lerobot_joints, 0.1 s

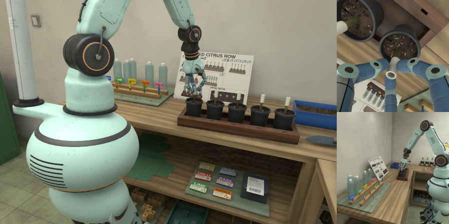R joints 29 22 120 12 19 -136, 414 -226 157, 22 -10 -97, -10 99 -12, 14, tips 0 -16 146, 12 8 144, -15 4 146. Torso joints 306. Base. Camera -594 -481 474, 86 33 -39, 36 -93 2
{"j1.pos": 28.9, "j2.pos": 22.1, "j3.pos": 120.1, "j4.pos": 12.3, "j5.pos": 19.2, "j6.pos": -136.2, "grip.pos": 10, "thumb_x.pos": 0.0, "thumb_y.pos": -15.6, "thumb_z.pos": 145.8, "index_x.pos": 11.9, "index_y.pos": 7.9, "index_z.pos": 144.0, "middle_x.pos": -15.2, "middle_y.pos": 4.0, "middle_z.pos": 145.7, "t1.pos": 305.8, "forward.pos": 0.0, "left.pos": 0.0, "turn_left.pos": 0.0}

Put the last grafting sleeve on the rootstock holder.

{"j1.pos": 28.9, "j2.pos": 22.1, "j3.pos": 120.2, "j4.pos": 12.4, "j5.pos": 19.1, "j6.pos": -136.3, "grip.pos": 13, "thumb_x.pos": 0.0, "thumb_y.pos": -16.9, "thumb_z.pos": 145.8, "index_x.pos": 14.4, "index_y.pos": 9.3, "index_z.pos": 144.7, "middle_x.pos": -16.9, "middle_y.pos": 6.5, "middle_z.pos": 145.7, "t1.pos": 305.9, "forward.pos": 0.0, "left.pos": -0.1, "turn_left.pos": 0.0}
